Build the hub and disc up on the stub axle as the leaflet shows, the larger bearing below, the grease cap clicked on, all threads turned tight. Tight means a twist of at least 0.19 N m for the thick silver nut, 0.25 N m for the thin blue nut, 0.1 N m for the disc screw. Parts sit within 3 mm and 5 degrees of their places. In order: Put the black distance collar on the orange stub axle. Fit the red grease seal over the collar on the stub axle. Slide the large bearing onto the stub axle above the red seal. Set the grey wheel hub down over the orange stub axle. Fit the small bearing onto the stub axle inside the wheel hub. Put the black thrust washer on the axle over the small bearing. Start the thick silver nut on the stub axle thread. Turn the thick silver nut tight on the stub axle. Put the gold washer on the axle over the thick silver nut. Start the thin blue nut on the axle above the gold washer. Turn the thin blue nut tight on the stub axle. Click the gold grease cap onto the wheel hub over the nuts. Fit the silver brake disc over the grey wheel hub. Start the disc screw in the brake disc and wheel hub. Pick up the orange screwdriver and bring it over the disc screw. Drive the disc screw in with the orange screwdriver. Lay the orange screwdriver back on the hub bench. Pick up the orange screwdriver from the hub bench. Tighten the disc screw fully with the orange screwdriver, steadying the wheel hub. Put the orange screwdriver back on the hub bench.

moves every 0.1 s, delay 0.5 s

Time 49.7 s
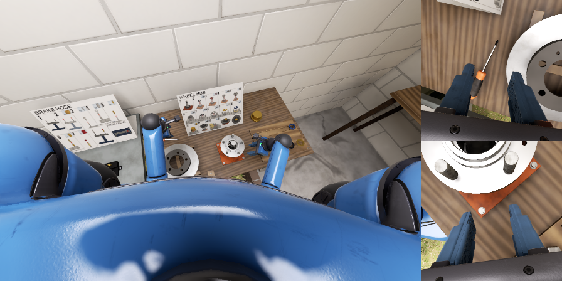C567 R558702322458589515529497596045e551648239 L437675341500595532529530409044e445648248

hold
L500500500
hold
hold
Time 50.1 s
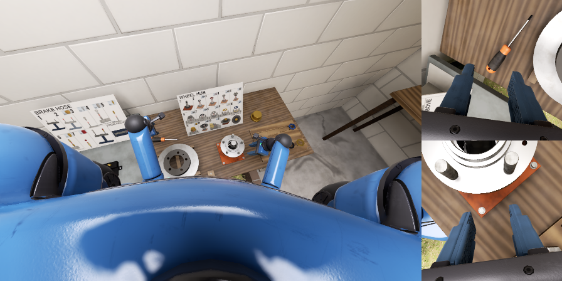C567 R558702322458589515529497596045e551648240 L419668342489591541540541418044e445648248

R499499500
hold
hold
hold
B501498502
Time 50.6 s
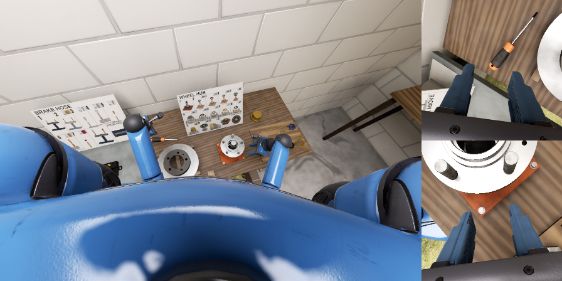C567 R558702322458589515529497596045e551648239 L418668342488591540541542419044e445648249

B502489506
B504477511
B505465517
B507455522
B508448525
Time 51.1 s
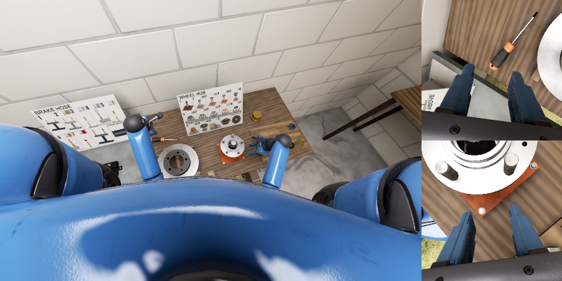C567 R557702322458590515529497596045e551648239 L418668342488591540541542419044e445648249

B509446526
B509446526
B508449525
B507455523
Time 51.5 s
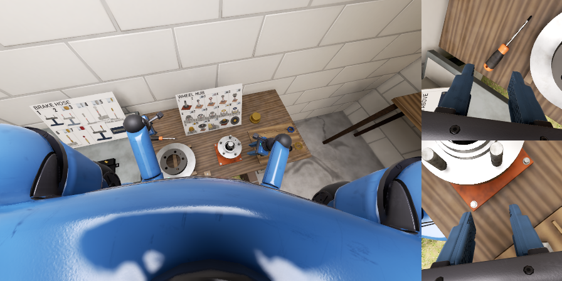C567 R558702322458590515529497596045e552648239 L419668342489591540541541419044e447648249

B506464519
B505473513
R497499500 B502485507
hold
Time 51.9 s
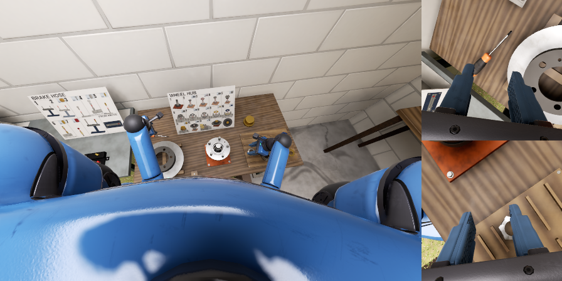C567 R557702322458589515529497596045e550648239 L418668342488591540541542419044e444648249

hold
hold
hold
hold
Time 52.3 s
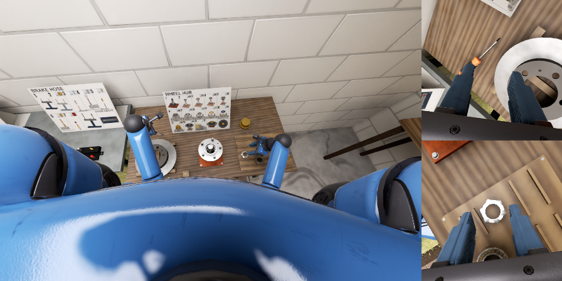C567 R556702322458589515529497596045e549648239 L417668342488591540541542419044e443648248

hold
hold
hold
hold
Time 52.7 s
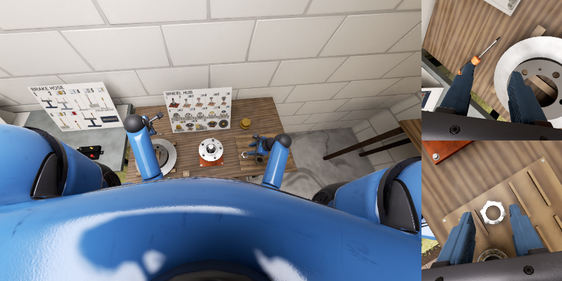C567 R558701322458590515529497596045e552649240 L419668342488591540541541419044e447648249

hold
R508503496499507499529
R520507491499515499536
R531510485498523500500
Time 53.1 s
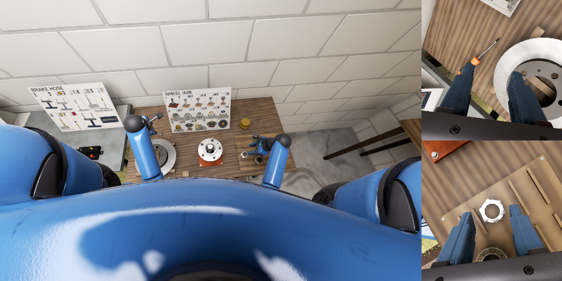C567 R557702322458589515529497596045e550648239 L418668342488591540541542419044e444648248

R536512482498529500500
R531510484499525499500
R521507489499517499500
R510503495500509500500
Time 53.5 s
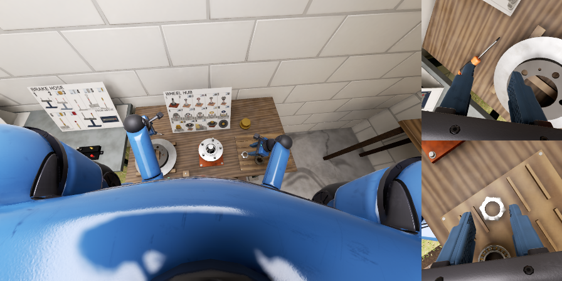C567 R561703320461590519539498592050e550648237 L418668342488591540541541419044e445648248

R503501499500503500500
hold
hold
hold
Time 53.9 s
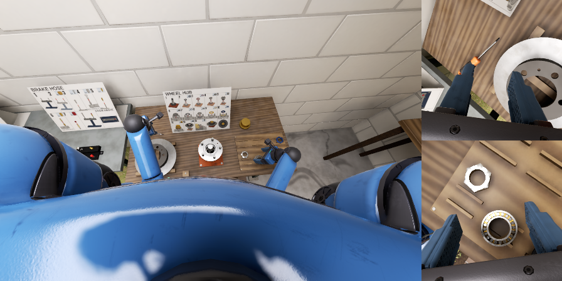C567 R574708313469590529569500573081e544648233 L418668342488591540541542419044e445648249

hold
hold
R501500500
hold
